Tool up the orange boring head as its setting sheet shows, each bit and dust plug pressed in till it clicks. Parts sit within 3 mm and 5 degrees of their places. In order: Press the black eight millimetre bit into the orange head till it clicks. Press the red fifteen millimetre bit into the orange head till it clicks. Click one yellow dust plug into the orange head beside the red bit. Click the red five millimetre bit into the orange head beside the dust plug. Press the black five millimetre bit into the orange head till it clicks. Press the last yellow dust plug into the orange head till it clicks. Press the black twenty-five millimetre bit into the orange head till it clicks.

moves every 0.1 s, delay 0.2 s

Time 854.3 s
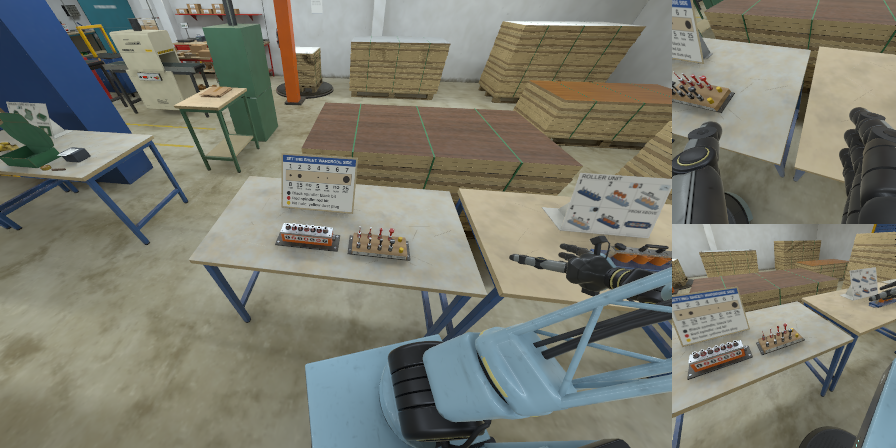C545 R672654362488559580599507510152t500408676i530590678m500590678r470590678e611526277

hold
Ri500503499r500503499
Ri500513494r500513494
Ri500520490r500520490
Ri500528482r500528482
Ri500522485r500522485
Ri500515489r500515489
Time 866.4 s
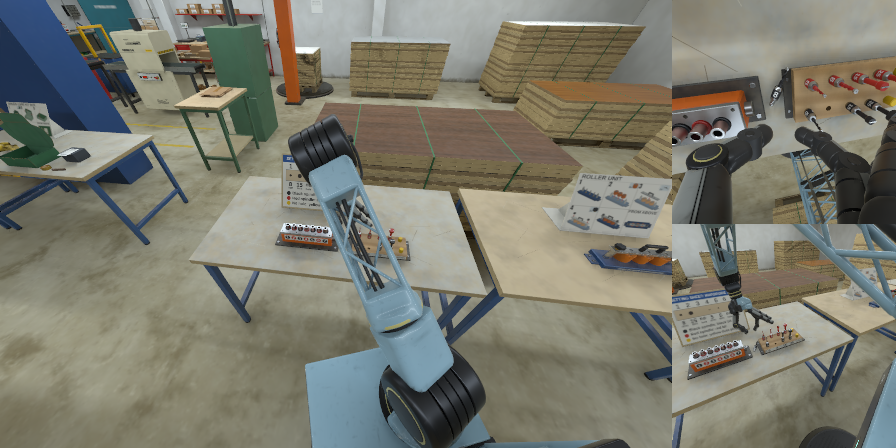C545 R513693443512597478589480460027t500474675i530624658m500524678r470623659e493563361

R501518501499526495500
R501522501499519497500
R500528499499511499500
R501528499
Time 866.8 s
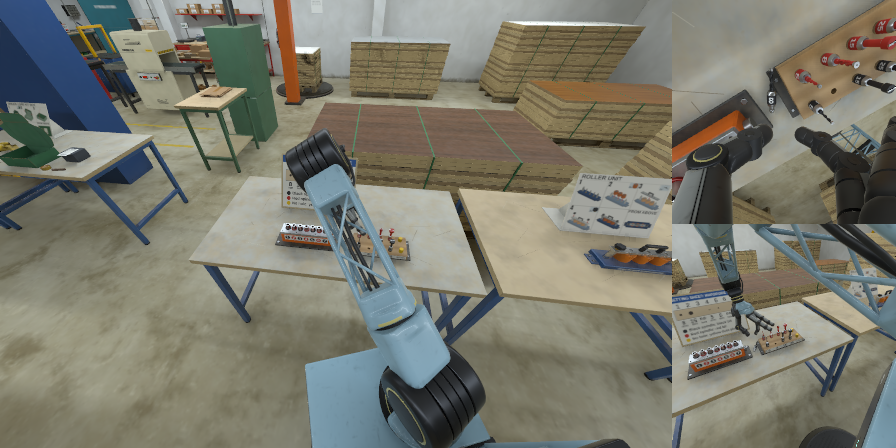C545 R513699443510596473570474433027t500474675i530624658m500524678r470623659e490571366

R500524500
R500514500
R500505500501500500500
hold
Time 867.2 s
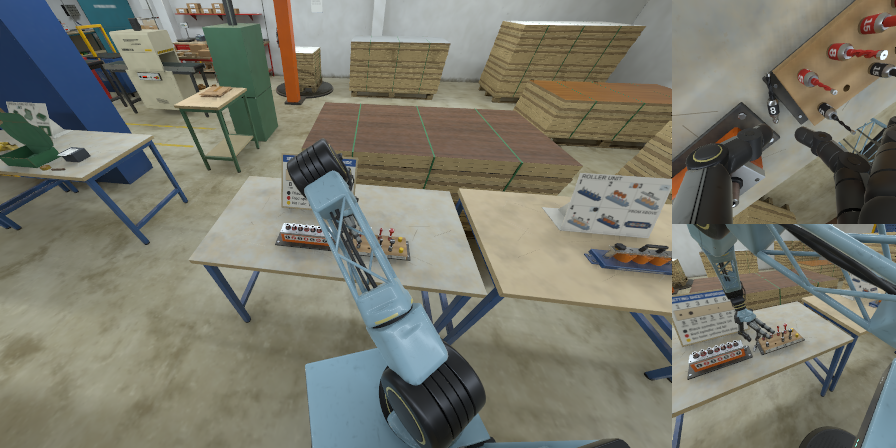C545 R513709443508595471566473430027t500474675i530624658m500524678r470623659e490577369

hold
R501500500
hold
hold
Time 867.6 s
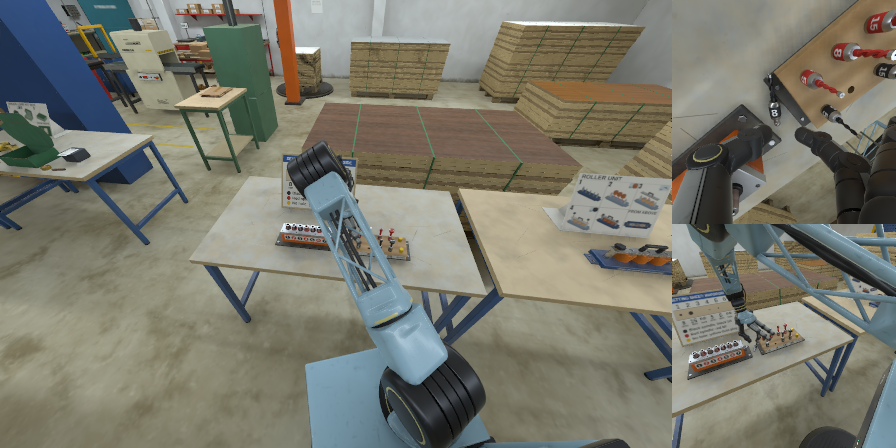C545 R513710443508596472566474430027t500474675i530624658m500524678r470623659e490577369

hold
R501500500
hold
hold
hold
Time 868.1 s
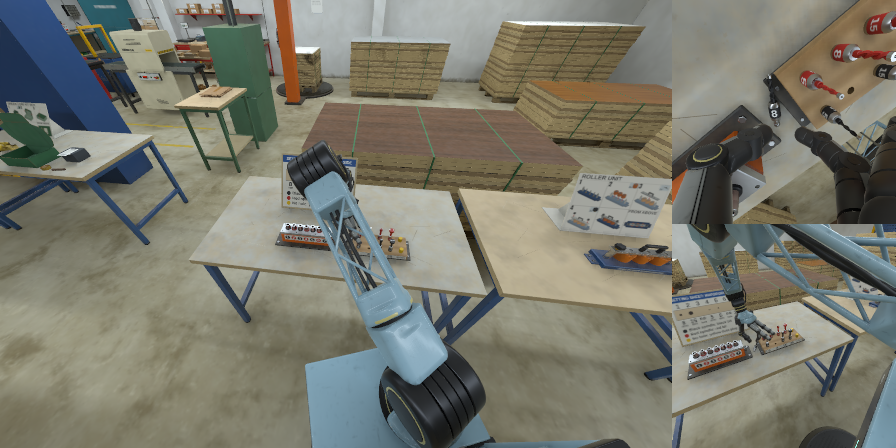C545 R513710443508596472566474430027t500474675i530624658m500524678r470623659e490577369

R500504500t500501500m500498500r500502498
R500510501500501500500t500502500m500496499r500501499
R501520501t500507498i500498502m500487496r500499501
R501525500500501500500t500501500i500501499m500500501r500502498
R500523499t500504499i500499500m500494498r500501499
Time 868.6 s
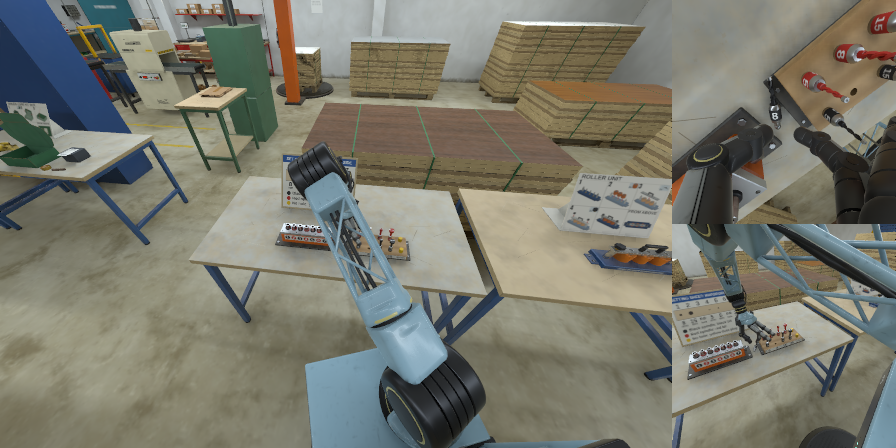C545 R513714443508596472565474429021t500475675i530624658m500520677r470622659e490580371

R500516499t500498501i500502498m500506502r500503497
R500508500i500503497r500504497
hold
Rr500503497
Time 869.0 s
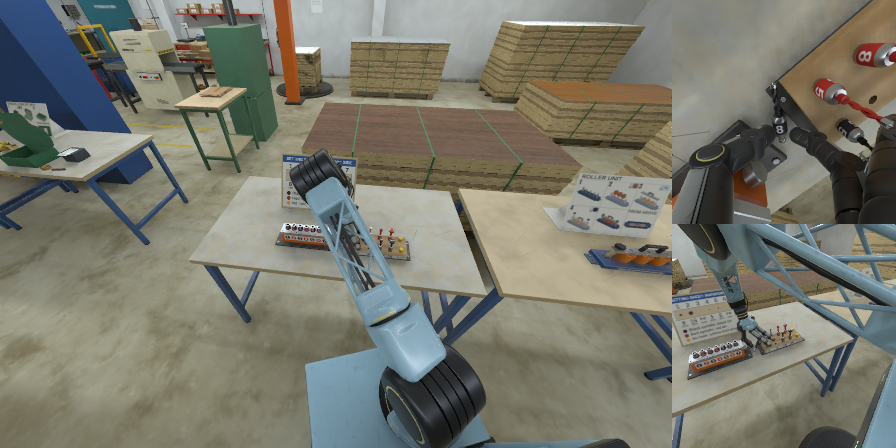C545 R514721443508596472565474429020t500477675i530621660m500520677r470622659e490584373

Rr500501499
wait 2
R500500500
R500501500
R500503500
R500504500
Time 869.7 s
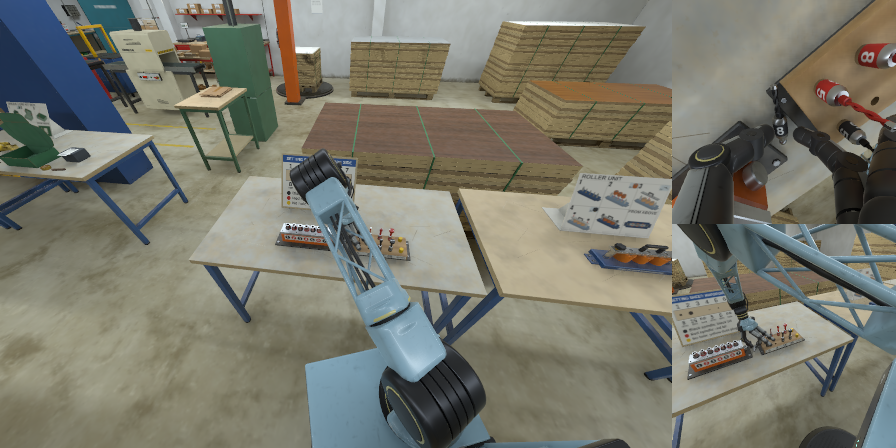C545 R513721443508596472565474429023t500476675i530622659m500522678r470625657e490584373

R500504500
R500503500
R500500500
Rt500499501
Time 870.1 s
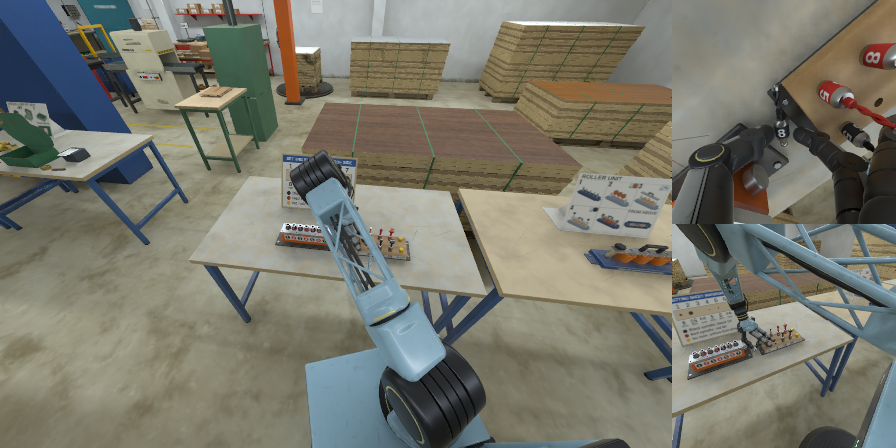C545 R513722443508596472565474429022t500476675i530622659m500522678r470625657e490585373

Rt500498501
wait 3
Rt500501500i500503497m500499500
Rt500504500m500496500
R500500500
R500500501t500504500i500503497m500496500
Rt500504500m500496500
Rt500504500m500496500
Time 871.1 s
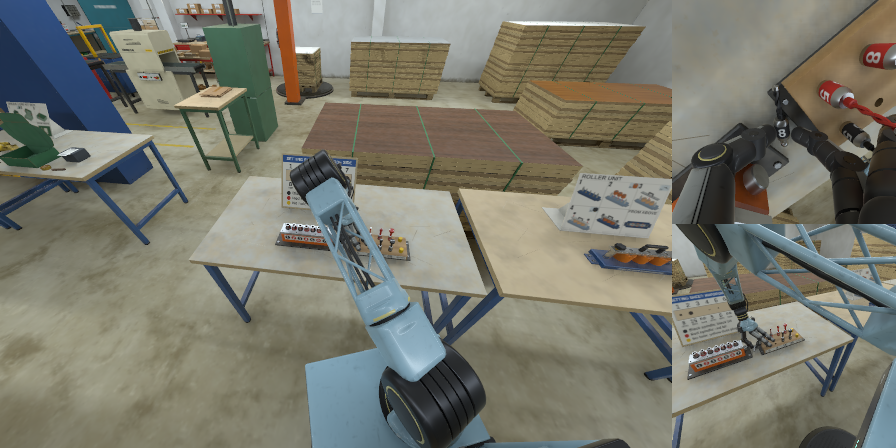C545 R513722443508596472565474429016t500479676i530621660m500518678r470625657e490585373

Rt500499500m500496500
Rt500500499m500499500
R499500500t500504498i500502498m500493497r500497503
Ri500500499r500494505
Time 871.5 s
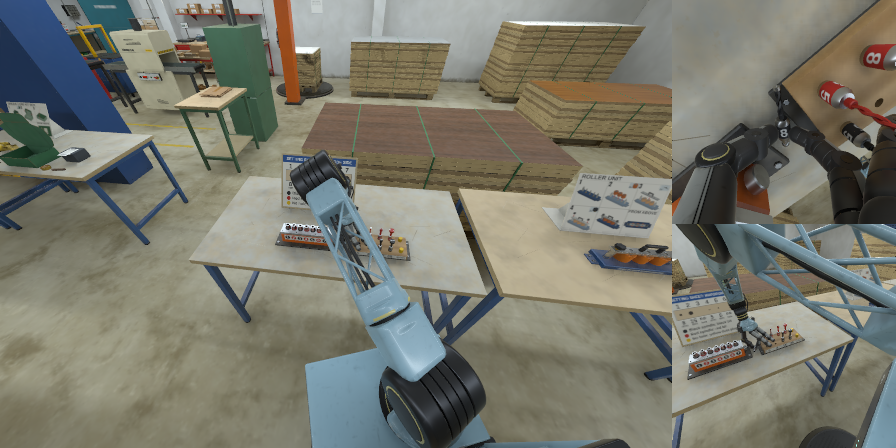C545 R513722443508596472565474429012t500480676i530621660m500516678r470625657e490585373

Rt500505499i500499500
hold
R500499500i500502498r500495503
R501496500i500503497r500496503
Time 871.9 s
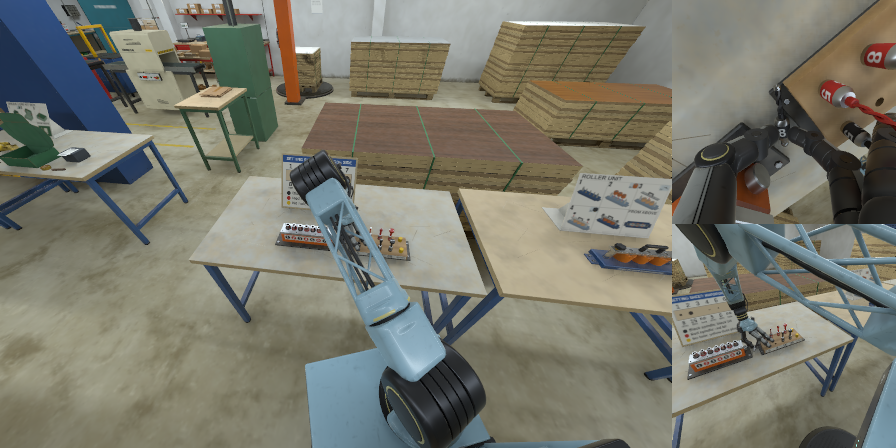C545 R513722443508596472565474429009t500482675i530615665m500514677r470619662e489585373

R501493500r500496503
R501490500t500503499i500504497
R500487500m500497499r500498502
R500484500t500503499i500503497m500496499r500497502
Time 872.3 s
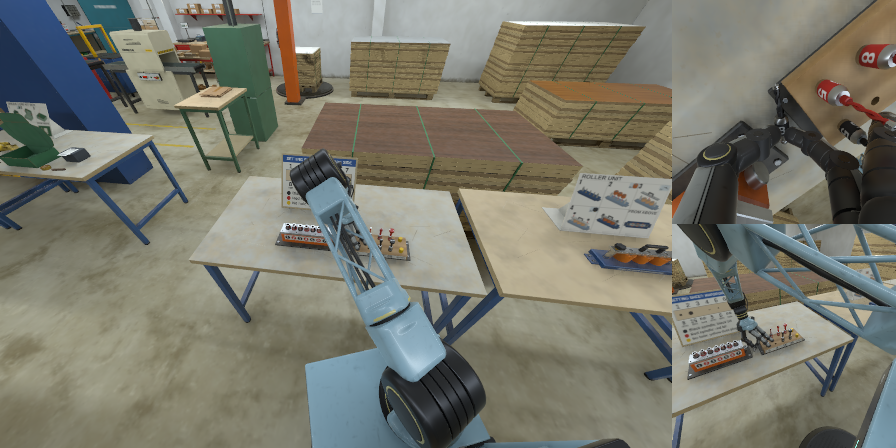C545 R513720443508596472565474429002t500485674i530613666m500510675r470614665e490583372

R500485500t500499502i500509492m500503503r500511492
Rt500501502m500501503
hold
Rt500503501m500497501
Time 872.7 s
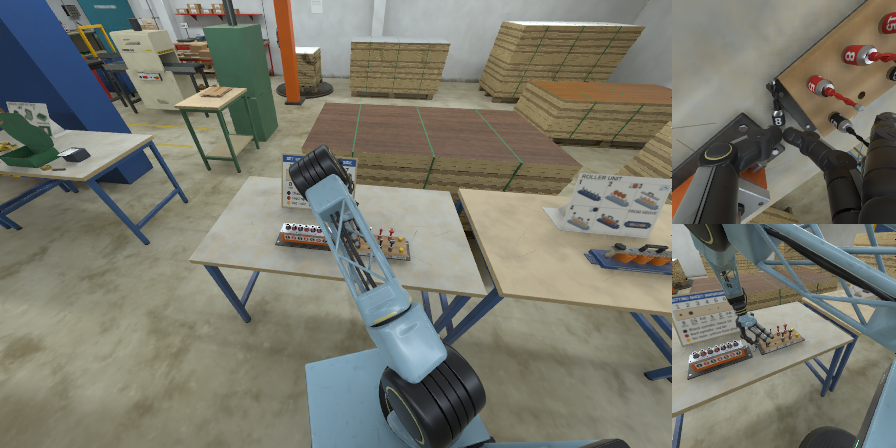C545 R513714443508596472565474429002t500486676i530619662m500511678r470623659e490580371

Rt500505500m500496500
R500497500t500498500i500505496m500504500
R500490500t500494500m500508500
R500484500500502499500t500490500i500505496m500511500
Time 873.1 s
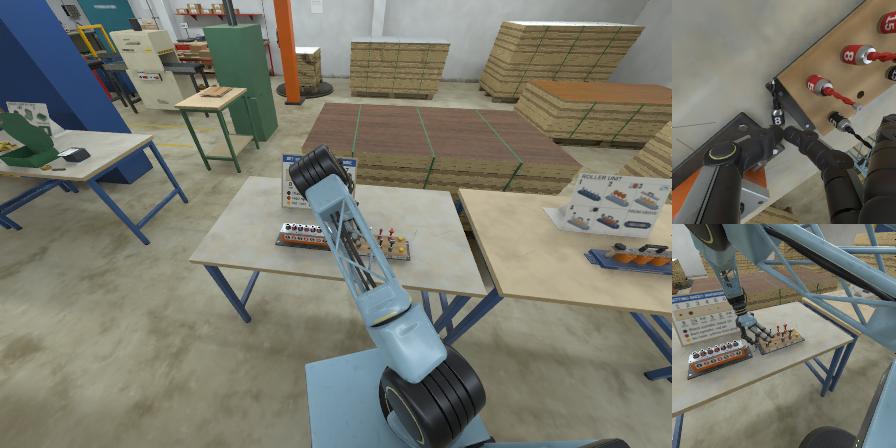C545 R513714443508596472565474429000t500487676i530622659m500510678r470623658e490580371

R501483502499508497500t500488500i500502498m500512500
R502487504498514495500t500487500m500512500
R502494505497518494500t500487500m500512500
R501499505497519494500i500502498
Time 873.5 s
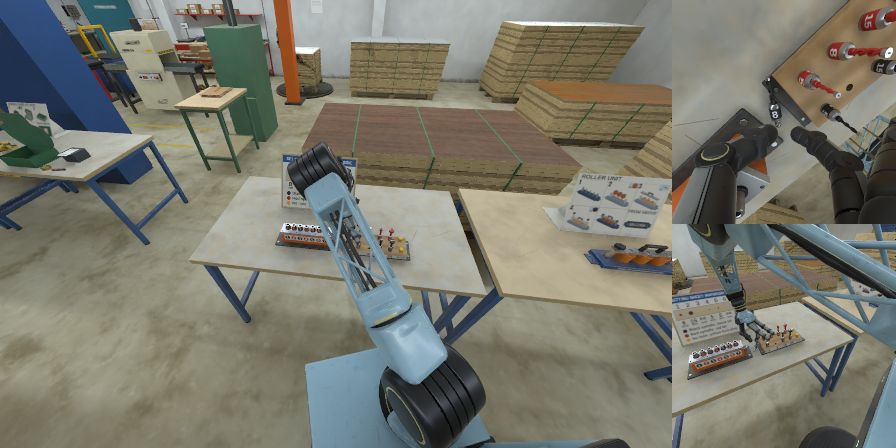C545 R514708444509595469554470421026t500475676i530623658m500524678r470623658e489579370

R502501505497520493500
R502502505496520493500
R502501505497520493500
R503503505497519494500
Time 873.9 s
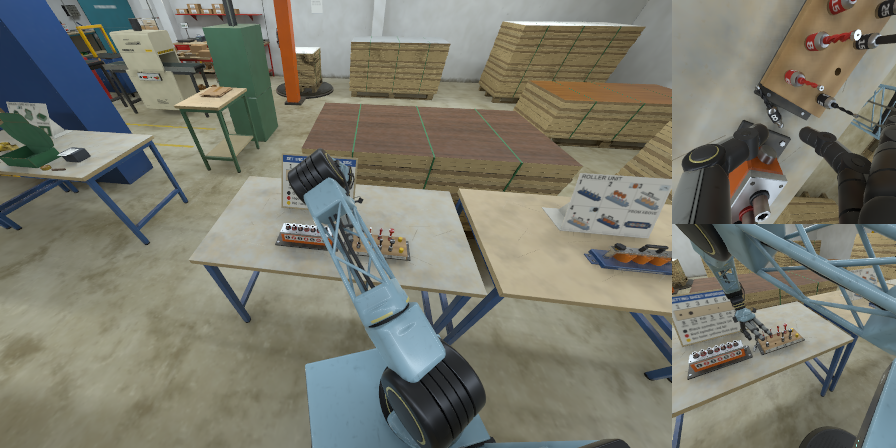C545 R514708446508592463526462411040t500467676i530623659m500530678r470623658e489586373

R503508504497518494500
R502515504497515495500
R500519502499509497500
R500517501500504499500
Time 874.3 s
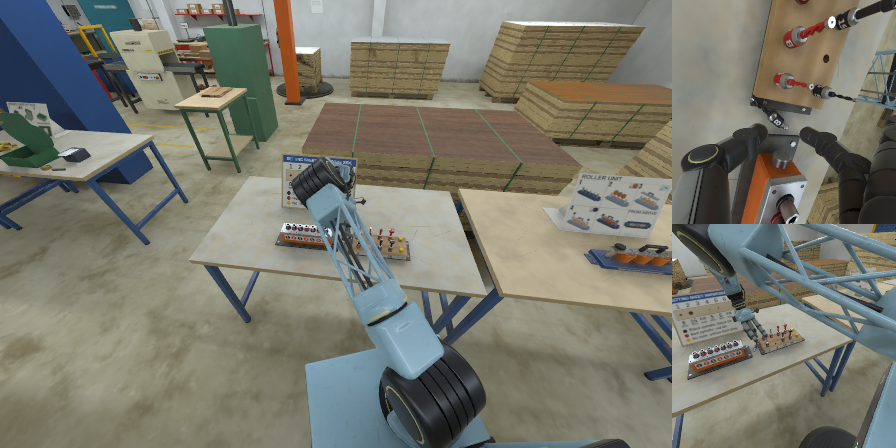C545 R515711448506591458504458409040t500467676i530623659m500530678r470623658e490594377

R501510499
R501504500
hold
hold
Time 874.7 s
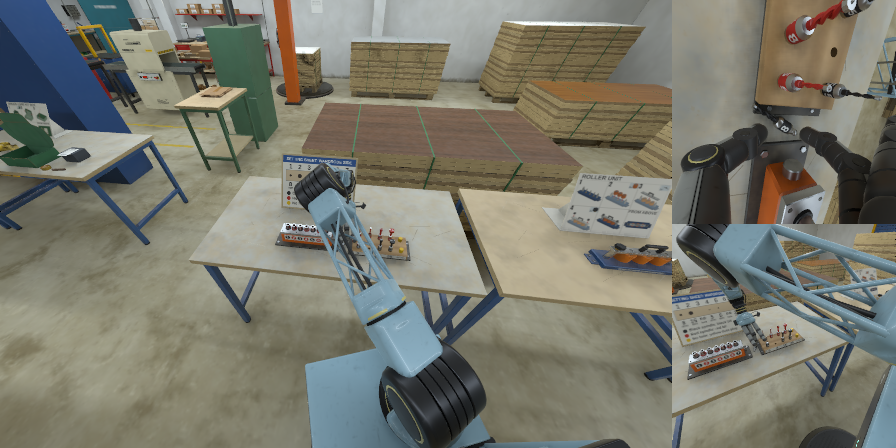C545 R515716448506591458500458409040t500467676i530623659m500530678r470623658e490597378

R500506499
R500511497
R499512493
R498507489
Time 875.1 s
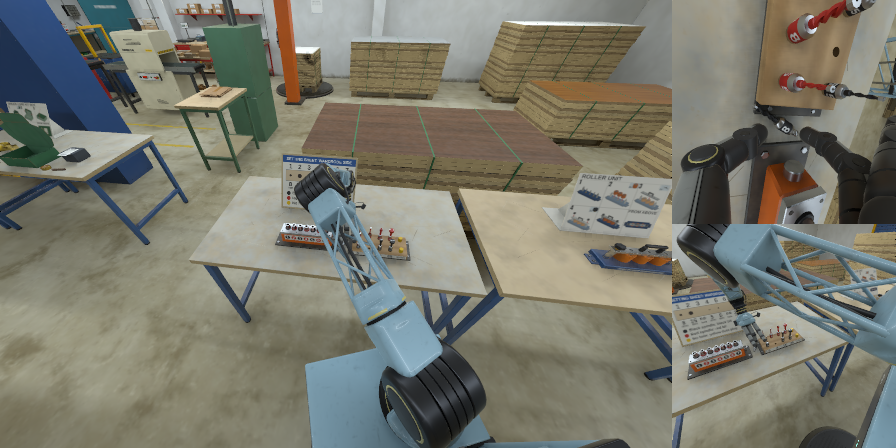C545 R515719447506590458500458409040t500467676i530623659m500530678r470623658e490598378

R497503486
R496501485
R495500486
R495500486
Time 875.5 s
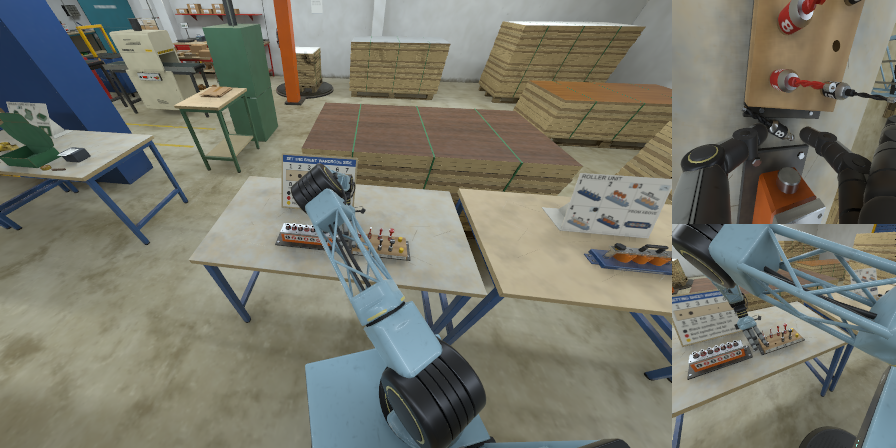C545 R513720442506591458500458409040t500467676i530623659m500530678r470623658e487596376

R495500485
R495500485
R496499485
R498499485
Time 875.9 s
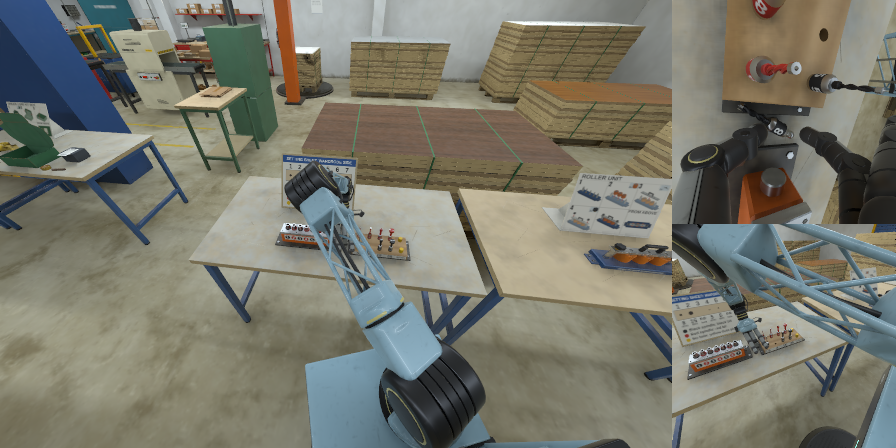C545 R511720436506591458500458409040t500467676i530623659m500530678r470623658e484592373

R498500485
R498500485
R498499486
R498499488
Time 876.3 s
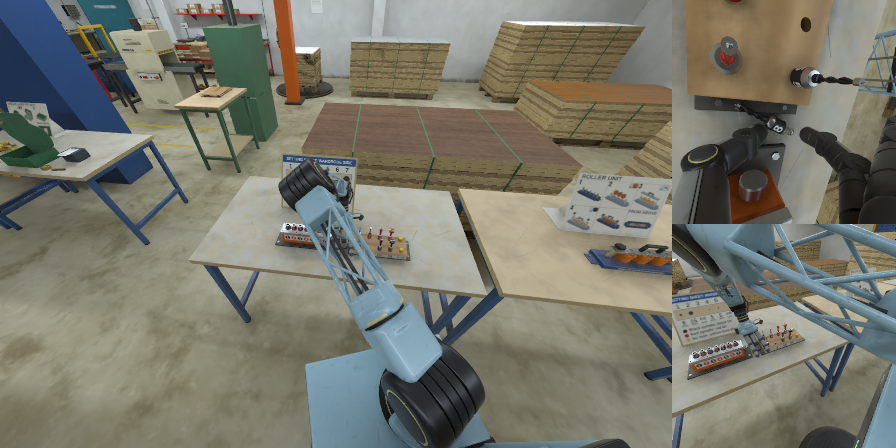C545 R511720430506591458500458409040t500467676i530623659m500530678r470623658e482588370

R499500492
hold
hold
Rt500500499
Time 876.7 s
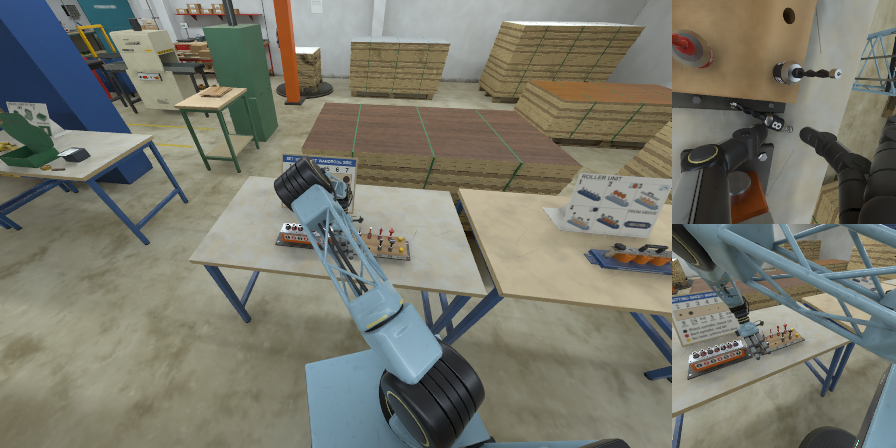C545 R510720427506591458500458409040t500467676i530623659m500530678r470623658e480586368

hold
hold
R500500497
R499499494t500501500
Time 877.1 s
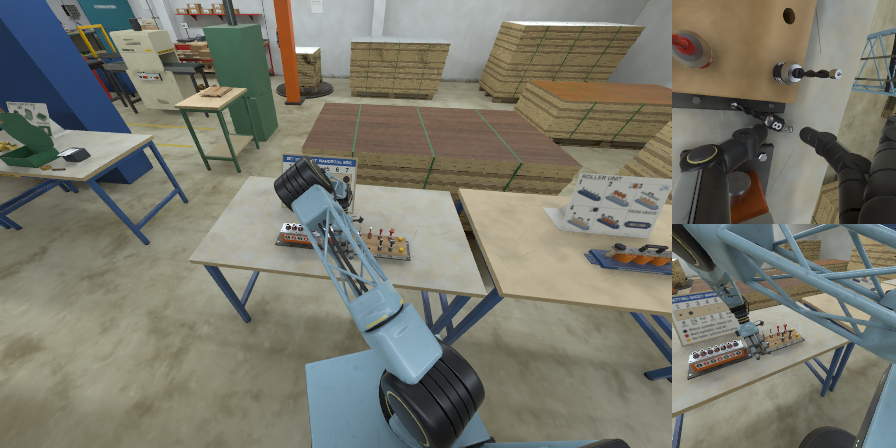C545 R510720427506591458500458409040t500467675i530623659m500530678r470623658e480587368

R499499490
R499498488
R500498488e494494493
R501498488e494496494
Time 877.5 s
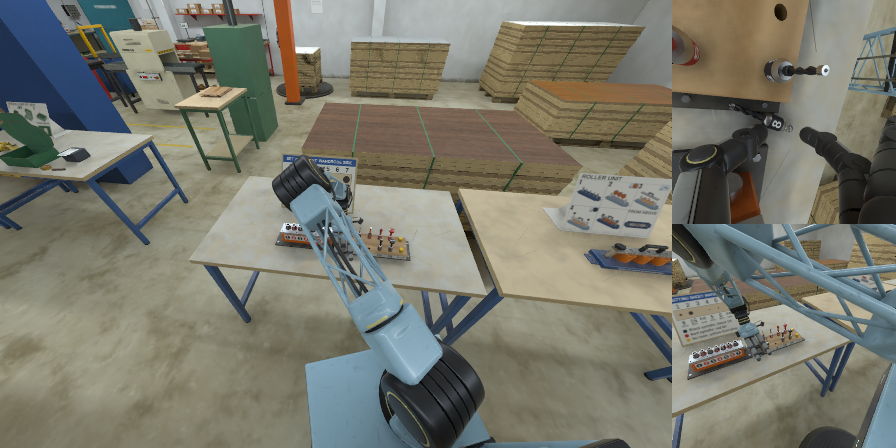C545 R510720424506591458500458409040t500467675i530623659m500530678r470623658e479584367

R502500488
R502500488t500500501
R503500488
R504500488
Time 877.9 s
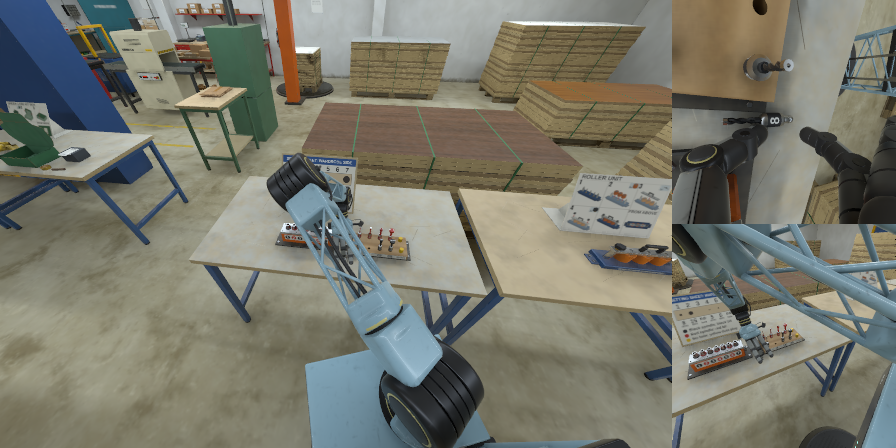C545 R510719419505591458500458409040t500467676i530623659m500530678r470623658e477582364

R503500490
R501500492
R500500495
hold
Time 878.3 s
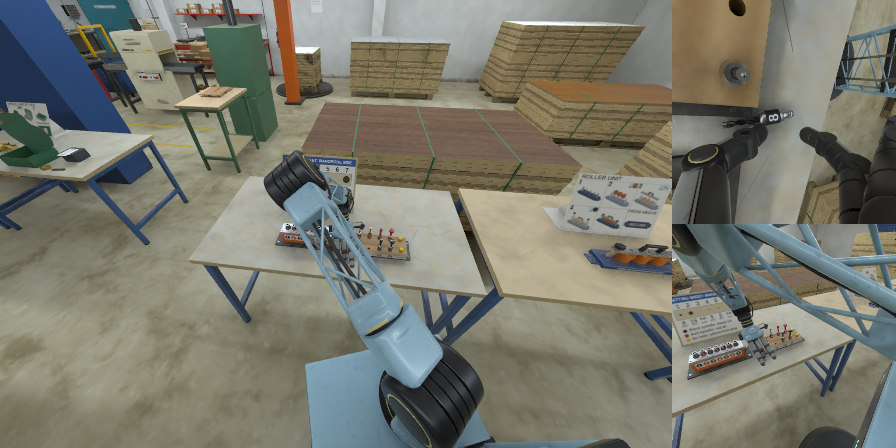C545 R511719415506591458500458409040t500467676i530623659m500530678r470623658e477580363

hold
Rt500501499
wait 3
Rt500499500
R499500500
hold
hold
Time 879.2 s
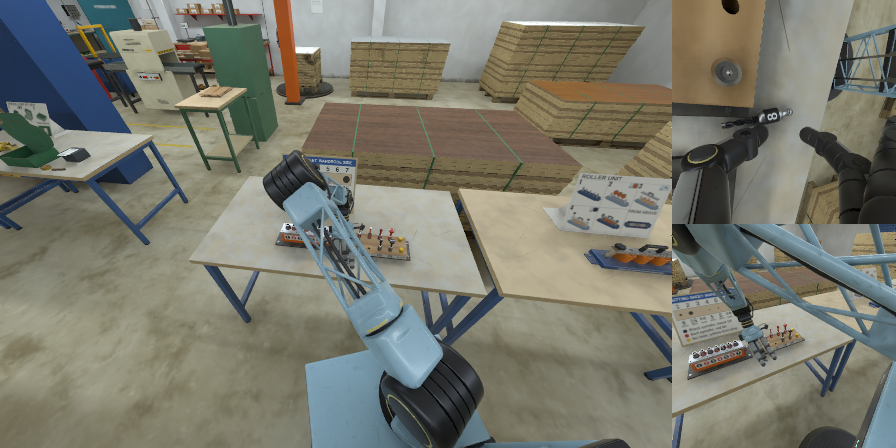C545 R511719415506591458500458409039t500468676i530623659m500530678r470623658e476580362

hold
R499500503
R497501507
R495501513
